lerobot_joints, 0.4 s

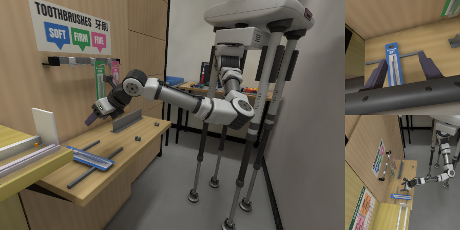R joints -48 64 73 94 -84 -63 26, 856 -118 890, 34 -66 -67, -89 -46 0, 64. Torso joints 618. Base. Camera 1021 472 1120, -63 -70 -33, -75 65 7
{"j1.pos": -47.7, "j2.pos": 63.9, "j3.pos": 72.8, "j4.pos": 94.0, "j5.pos": -83.6, "j6.pos": -63.4, "j7.pos": 26.2, "grip.pos": 58, "t1.pos": 617.9, "forward.pos": 0.0, "left.pos": 0.0, "turn_left.pos": 0.0}

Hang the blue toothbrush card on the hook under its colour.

{"j1.pos": -40.0, "j2.pos": 72.5, "j3.pos": 76.6, "j4.pos": 80.8, "j5.pos": -83.7, "j6.pos": -71.7, "j7.pos": 26.7, "grip.pos": 58, "t1.pos": 619.3, "forward.pos": 0.1, "left.pos": -0.1, "turn_left.pos": 0.0}
